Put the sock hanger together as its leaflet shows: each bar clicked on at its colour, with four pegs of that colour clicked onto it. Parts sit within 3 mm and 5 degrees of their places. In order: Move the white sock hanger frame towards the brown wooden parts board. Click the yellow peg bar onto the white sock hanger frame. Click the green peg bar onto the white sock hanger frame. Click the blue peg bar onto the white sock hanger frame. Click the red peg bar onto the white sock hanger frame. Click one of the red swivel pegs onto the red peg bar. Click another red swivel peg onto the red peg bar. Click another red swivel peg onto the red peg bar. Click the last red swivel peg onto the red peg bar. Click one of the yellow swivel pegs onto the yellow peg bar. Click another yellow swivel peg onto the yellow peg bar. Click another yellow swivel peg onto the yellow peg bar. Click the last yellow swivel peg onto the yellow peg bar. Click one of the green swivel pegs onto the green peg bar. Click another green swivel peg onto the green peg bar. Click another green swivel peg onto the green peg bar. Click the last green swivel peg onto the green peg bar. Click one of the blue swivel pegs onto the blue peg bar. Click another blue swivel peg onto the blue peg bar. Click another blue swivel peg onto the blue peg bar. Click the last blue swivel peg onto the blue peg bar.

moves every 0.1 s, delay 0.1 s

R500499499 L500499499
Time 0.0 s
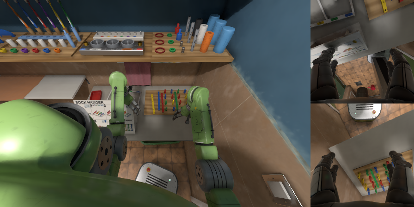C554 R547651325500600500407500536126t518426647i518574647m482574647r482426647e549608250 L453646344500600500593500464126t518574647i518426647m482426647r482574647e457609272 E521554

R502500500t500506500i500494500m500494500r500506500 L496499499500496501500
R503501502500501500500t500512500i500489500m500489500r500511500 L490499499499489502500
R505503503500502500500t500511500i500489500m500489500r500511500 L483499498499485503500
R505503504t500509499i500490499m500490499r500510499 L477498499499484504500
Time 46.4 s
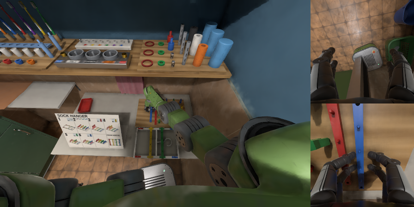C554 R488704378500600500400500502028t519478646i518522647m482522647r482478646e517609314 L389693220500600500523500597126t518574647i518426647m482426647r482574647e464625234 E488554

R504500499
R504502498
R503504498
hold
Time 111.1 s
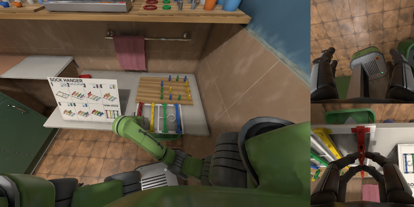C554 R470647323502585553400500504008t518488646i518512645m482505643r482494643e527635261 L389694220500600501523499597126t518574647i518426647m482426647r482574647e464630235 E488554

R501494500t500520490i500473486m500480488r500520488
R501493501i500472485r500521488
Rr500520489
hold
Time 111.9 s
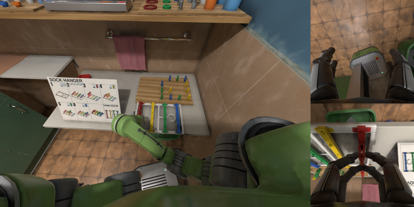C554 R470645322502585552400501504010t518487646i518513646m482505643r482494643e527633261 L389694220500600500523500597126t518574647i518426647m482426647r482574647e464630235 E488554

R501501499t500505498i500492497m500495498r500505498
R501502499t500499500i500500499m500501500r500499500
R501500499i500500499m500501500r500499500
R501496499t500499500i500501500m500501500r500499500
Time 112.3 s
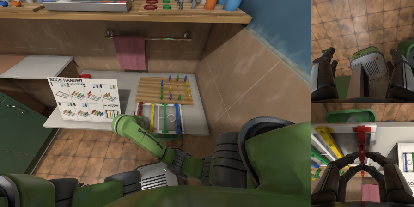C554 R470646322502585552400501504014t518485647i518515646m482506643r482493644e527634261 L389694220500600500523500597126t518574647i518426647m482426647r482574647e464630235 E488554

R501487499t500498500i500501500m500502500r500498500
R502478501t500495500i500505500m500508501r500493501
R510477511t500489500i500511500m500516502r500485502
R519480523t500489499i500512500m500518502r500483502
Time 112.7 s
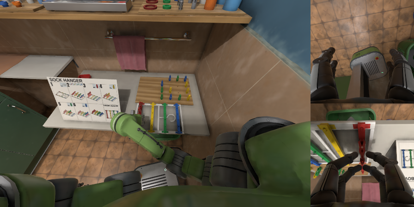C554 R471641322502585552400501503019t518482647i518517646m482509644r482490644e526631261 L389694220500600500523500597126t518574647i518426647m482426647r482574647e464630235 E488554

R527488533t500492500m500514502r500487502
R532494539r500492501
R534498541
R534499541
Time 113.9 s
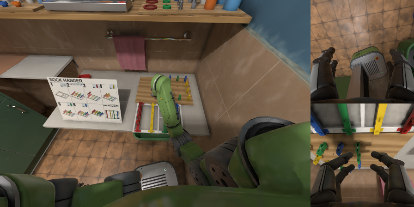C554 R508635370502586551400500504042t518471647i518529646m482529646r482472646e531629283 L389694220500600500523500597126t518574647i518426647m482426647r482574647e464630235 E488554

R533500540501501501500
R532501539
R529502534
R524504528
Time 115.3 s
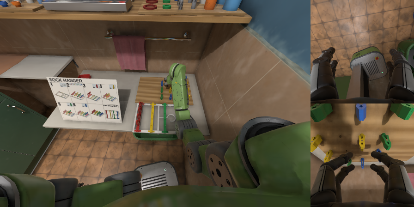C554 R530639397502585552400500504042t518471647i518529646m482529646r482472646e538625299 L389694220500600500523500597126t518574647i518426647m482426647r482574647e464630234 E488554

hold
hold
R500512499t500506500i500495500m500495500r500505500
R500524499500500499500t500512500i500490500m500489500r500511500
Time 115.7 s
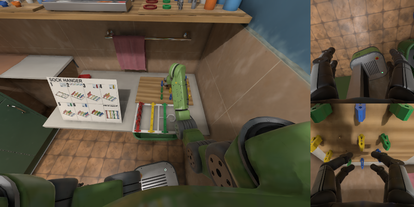C554 R530640397502585552400500504042t518471647i518529646m482529646r482472646e538625298 L389694220500600500523500597126t518574647i518426647m482426647r482574647e464630235 E488554

R500526499t500512500i500489500m500488500r500512500
R500518499t500512500i500489500m500488500r500512500
R500511498t500506500i500490500m500495500r500505500
R500501499t500504500i500496500m500495500r500505500
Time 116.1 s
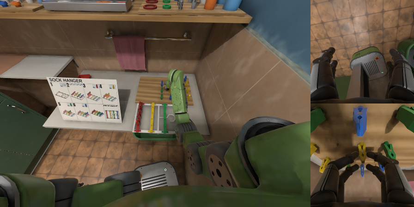C554 R530649397503585552400501504015t518486647i518517646m482515647r482485647e538628295 L389694220500600500523500597126t518574647i518426647m482426647r482574647e464630234 E488554

R500487499t500506497i500493497m500493497r500507497
R500473499t500516492i500480490m500480490r500520490
R497460495t500523488i500470483m500472484r500528484
R492454490t500520490i500472485m500480489r500520489
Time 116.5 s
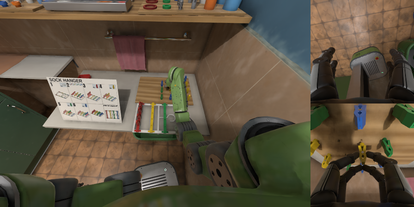C554 R529643397503585552400501504012t518488646i518516646m482506643r482495643e538627297 L389694220500600500523500597126t518574647i518426647m482426647r482574647e464630234 E488554

R481461478t500520490i500471486
R471474467i500472486
R465487459
R463495458
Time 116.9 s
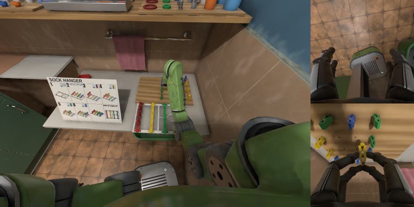C554 R521629387503585553400500504011t518488646i518515646m482505643r482495643e534623296 L389694220500600500523500597126t518574647i518426647m482426647r482574647e464630234 E488554

R462499457
R462501457
R463506457
R465512460
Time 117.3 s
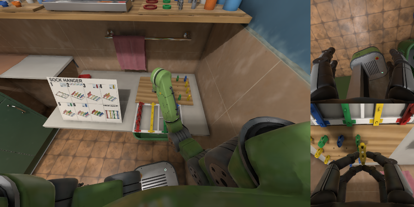C554 R505628369503585553400501504011t518488646i518515646m482505643r482495643e529626286 L389694220500600500523500597126t518574647i518426647m482426647r482574647e464630235 E488554

R472522468
R481530478
R491529488
R497523495500499501500
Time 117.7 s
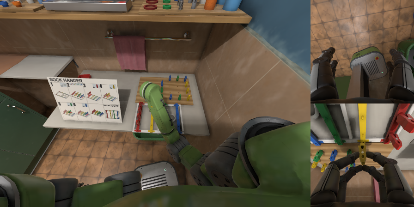C554 R495638358503585552400501504011t518488646i518515646m482505643r482495643e528631276 L389694220500600500523500597126t518574647i518426647m482426647r482574647e464630235 E488554

R500512499
hold
hold
R501499499
hold
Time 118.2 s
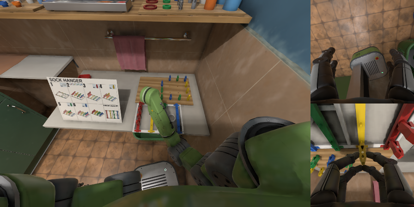C554 R494643357502585553400500504011t518488646i518515646m482505643r482495643e529634273 L389694220500600500523500597126t518574647i518426647m482426647r482574647e464630235 E488554

hold
hold
R502500500
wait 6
R501500499499501501500
R502500498498501503500
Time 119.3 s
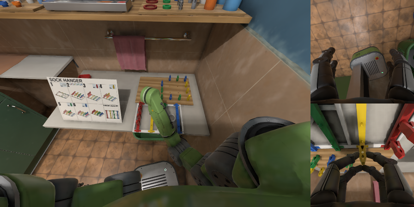C554 R495643357502585552400500504011t518488646i518515646m482505643r482495643e530634273 L389694220500600500523500597126t518574647i518426647m482426647r482574647e464630235 E488554

R502502499
R501505499499500501500
R501509499
R500511499
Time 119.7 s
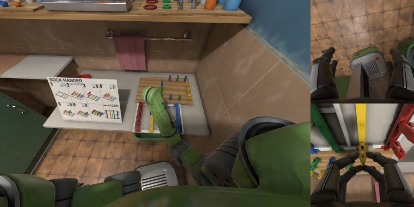C554 R495644357500586551400498505011t518488646i518515646m482505643r482495643e530634273 L389694220500600500523500597126t518574647i518426647m482426647r482574647e464630235 E488554

R500513499
R501515499
R501514500
R501509500i500471485m500480489r500520489
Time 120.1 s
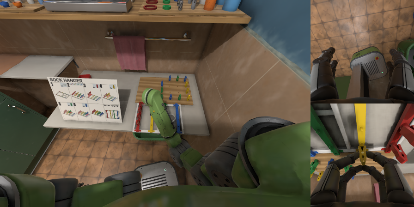C554 R495647358500586551400497505011t518488646i518515646m482505643r482495643e531636273 L389694220500600501523499597126t518574647i518426647m482426647r482574647e464630235 E488554

R501501500t501521490
R501494500
R500493500
hold
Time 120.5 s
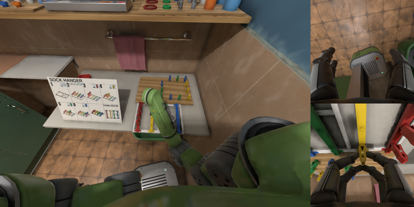C554 R495646357500587550400498505011t518488646i518515646m482505643r482495643e531635273 L389694220500600500523500597126t518574647i518426647m482426647r482574647e464630235 E488554

Rt500520490i500473487m500482490r500519490
Rr500518490
Rt500519491i500474488m500483491r500517491
hold
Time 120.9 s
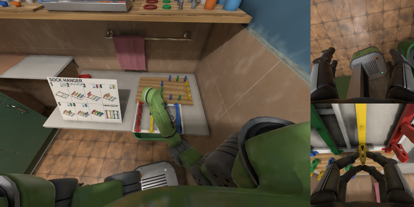C554 R495645357500586551400498505011t518488646i518515646m482505643r482495643e530635273 L389694220500600500523500597126t518574647i518426647m482426647r482574647e464630235 E488554

Rt500514494i500480492m500488494r500513494
R501500499t500505498i500493498m500496498r500504498
R501501499t500499500i500500499m500501500r500499500
Rt500499500i500501500
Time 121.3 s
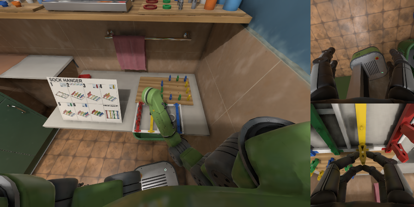C554 R495645357500586551400498505012t518488647i518516646m482506643r482495643e530635273 L389694220500600500523500597126t518574647i518426647m482426647r482574647e464630235 E488554

R501496499t500499500i500501500m500501500r500499500
R501487499t500498500i500502500m500502500r500498500
R503478499t500494500i500505500m500506501r500493501
R514476503t500489500i500511500m500515502r500485502
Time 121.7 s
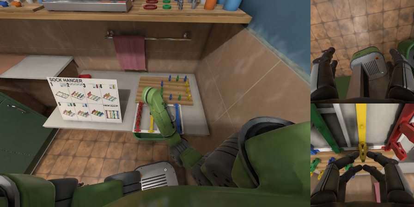C554 R495644357500586551400498505017t518485647i518518647m482508643r482492644e530634274 L389694220500600500523500597126t518574647i518426647m482426647r482574647e464630235 E488554

R527480507500501500500t500488500i500512500m500517502r500482502
R540487510500502499500i500507500m500514502r500486502
R547493512500503499500i500502500m500508501r500492501
R550498513500504499500m500504501
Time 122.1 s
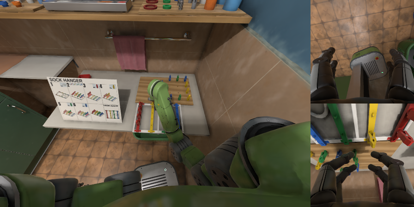C554 R505635360501586551400498506041t518473647i518529647m482524646r482475646e532631277 L389694220500600500523500597126t518574647i518426647m482426647r482574647e464630235 E488554

R550499513501504499500t500499500r500498500
R550500513501504499500
R550499513501505499500m500501500
R550499513501505499500
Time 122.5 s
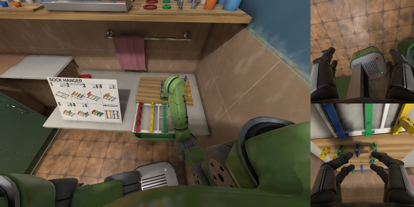C554 R526635366504586551401498511042t518471647i518529647m482528647r482472646e538632278 L389694220500600500523500597126t518574647i518426647m482426647r482574647e464630235 E488554

R549500513501505499500
R549500513500505499500
R549500513501504499500
R544503511501503499500
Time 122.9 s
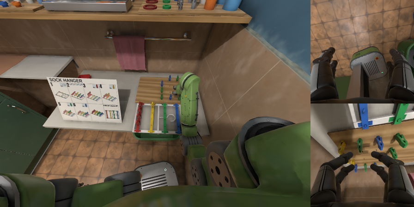C554 R547635372508586551402499518042t518471647i518529647m482529647r482471646e544631282 L389694220500600500523500597126t518574647i518426647m482426647r482574647e464630235 E488554

R537505509
R526508506500501499500
R516509503
R507506501
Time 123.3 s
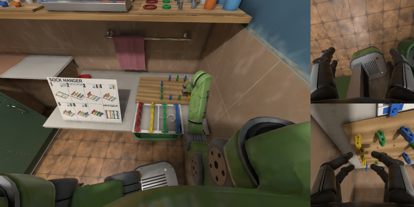C554 R562637376510585551402500520042t518471647i518529647m482529647r482471646e549631284 L389694220500600500523500597126t518574647i518426647m482426647r482574647e464630235 E488554

R502502499
hold
hold
hold
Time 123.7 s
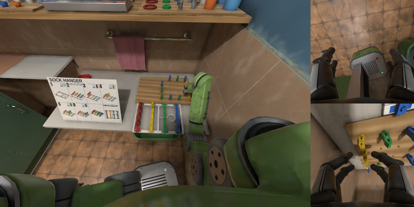C554 R564639377511585551402500521042t518471647i518529647m482529647r482471646e549632284 L389694220500600500523500597126t518574647i518426647m482426647r482574647e464630235 E488554

hold
hold
R499499499
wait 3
R500511500501496500500t500506500i500494500m500494500r500505500
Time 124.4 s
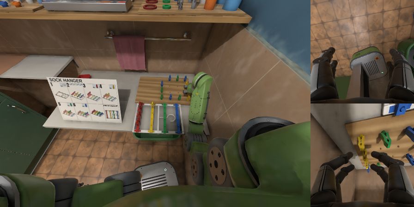C554 R564639377511585551402500521042t518471647i518529647m482529647r482471646e549632284 L389694220500600500523500597126t518574647i518426647m482426647r482574647e464630235 E488554

R500523500501492500500t500512500i500489500m500489500r500511500
R501526499500491500500t500513500i500488500m500488500r500512500
R501520499500493500500t500512500i500488500m500488500r500512500
R500511499500496500500t500506500i500495500m500494500r500505500
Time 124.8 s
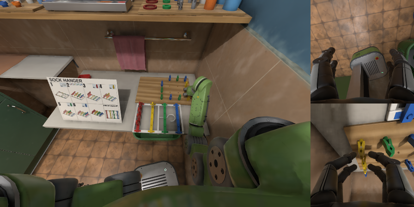C554 R564647377506585552401500512023t518482647i518520647m482520647r482480647e549635280 L389694220500600500523500597126t518574647i518426647m482426647r482574647e464630235 E488554

R500501499t500501500i500494500m500494500r500505500
R500486499t500506497i500491496m500493497r500506497
R499472499t500515493i500480491m500482491r500518492
R495460497t500522489i500472485m500476486r500524487
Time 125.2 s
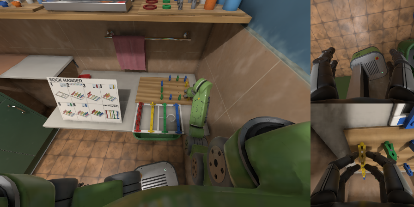C554 R564649377505585552400500508014t518485648i518516647m482512647r482487647e550635280 L389694220500600500523500597126t518574647i518426647m482426647r482574647e464630235 E488554

R488455494t500520491i500474487m500483491r500518491
R474462487
R459474481500499500500r500516492
R450487477t500517492i500475488m500485493r500515493
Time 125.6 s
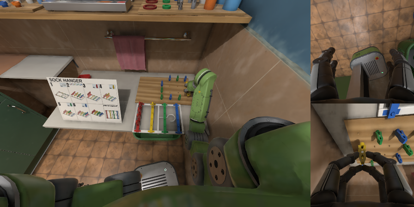C554 R558631374505585552400500508011t518488646i518514646m482505643r482494643e549630285 L389694220500600500523500597126t518574647i518426647m482426647r482574647e464630234 E488554

R448495476t500515493i500476489m500486493r500514493
R448499476500499501500t500514494i500478490m500488494r500512494
R448499476500498501500t500513494i500480491m500489495r500511495
R448500476t500513494i500481491m500490495r500510495
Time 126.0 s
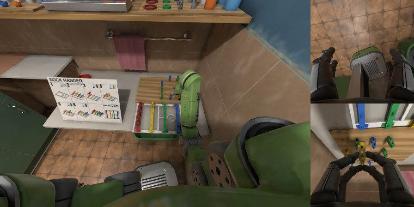C554 R537628365504585553400500507009t518489646i518514646m482505643r482494643e542630279 L389694220500600500523500597126t518574647i518426647m482426647r482574647e464630235 E488554

R448500475499498500500t500512495i500482493m500491496r500509496
R448501475i500483493m500492496r500508496
R449501476t500511495
R450506476499499501500i500483493m500493497r500507497
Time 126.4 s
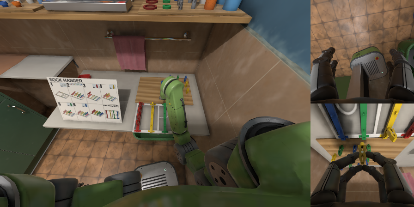C554 R515628355503585553400501505011t518488647i518515647m482505643r482494644e535630273 L389694220500600500523500597126t518574647i518426647m482426647r482574647e464630235 E488554

R453512478t500511495i500484493
R464522483500499501500m500494497r500506497
R477529489
R489527495
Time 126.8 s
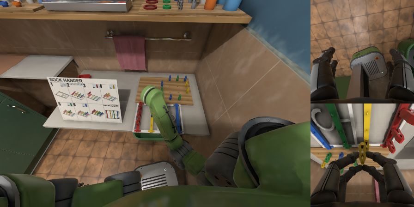C554 R496633346503585552400501505011t518488647i518515647m482506644r482494644e531632269 L389694220500600500523500597126t518574647i518426647m482426647r482574647e464630235 E488554

R497521498
R501512499i500482492m500492496r500508496
hold
Rt500513494i500481492r500509496
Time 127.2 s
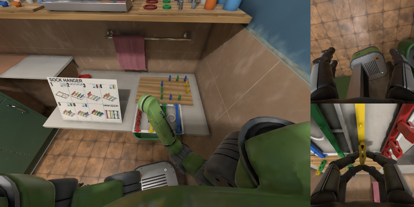C554 R493642345502585552400500504012t518488647i518515647m482506643r482494644e532636266 L389694220500600500523500597126t518574647i518426647m482426647r482574647e464630235 E488554

Rm500491496
Ri500480492
hold
R501500500
hold
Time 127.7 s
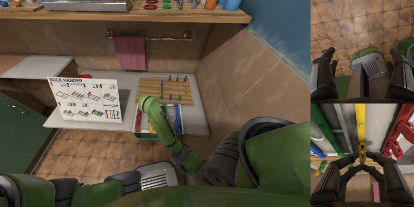C554 R493642345502585552400500504012t518488647i518515647m482505643r482494643e532636266 L389694220500600500523500597126t518574647i518426647m482426647r482574647e464630235 E488554

R501500500
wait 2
R502500499500500501500
R503500499
R503502499499500501500
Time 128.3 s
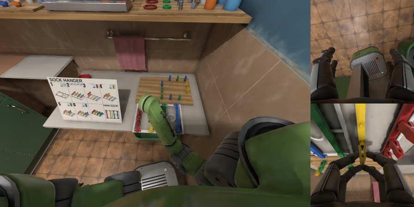C554 R494643345502585552400499504012t518488647i518515647m482505643r482494643e533636266 L389694220500600500523500597126t518574647i518426647m482426647r482574647e464630235 E488554

R501505499
R501509500
R500510500
R501513499
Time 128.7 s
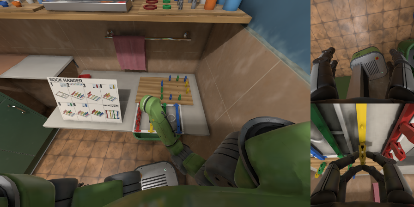C554 R494645345501586552400498504011t518488647i518515647m482505643r482494643e533637266 L389694220500600500523500597126t518574647i518426647m482426647r482574647e464630235 E488554

R501515499500500500500t501514494m500490495r500510495
R501513500t501515493i499480491m500489494r500511494
R501509500t501516493i500478491m500488494r500512494
R501501500i500477490m500487494r500513494
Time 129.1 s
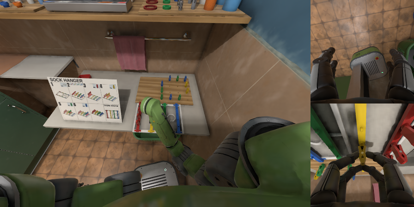C554 R494647346500585552400498504011t518487646i518515646m482505643r482494643e534638265 L389694220500600501523499597126t518574647i518426647m482426647r482574647e464630235 E488554

R501494500t501518492i500474489m500485492r500516492
R501493500i500474488m500484492
Ri500475488m500485492r500515492
R501496499t499517492i500476489m500486493r500513493
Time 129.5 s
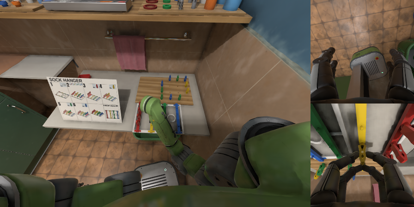C554 R494645345501586551400498504011t519487647i518515646m482505643r482494643e534637265 L389694220500600500523500597126t518574647i518426647m482426647r482574647e464630234 E488554

Ri500478490m500488494r500512494
Rt500516493
Ri500479491m500489495r500511495
Rt500515493
